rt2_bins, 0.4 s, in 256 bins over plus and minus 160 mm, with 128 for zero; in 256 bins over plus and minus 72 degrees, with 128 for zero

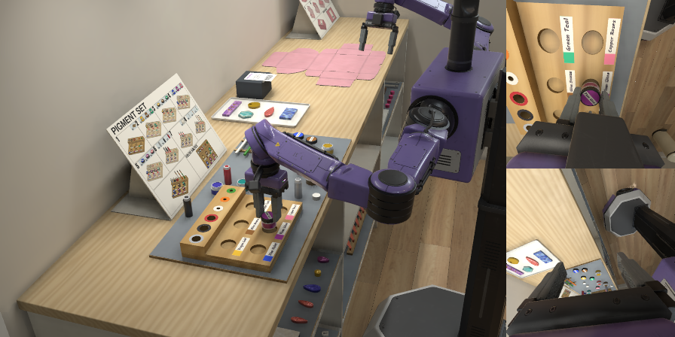R 401 -393 236, 2 39 -92, -100 6 0, 94. L 385 460 78, 0 -1 -100, -100 -1 0, 37. Base. Camera -207 1497 885, 45 -75 -49, -87 -49 -6

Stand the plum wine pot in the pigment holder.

0 128 128 128 128 128 128 0 128 128 118 128 128 128 254 128 128 128
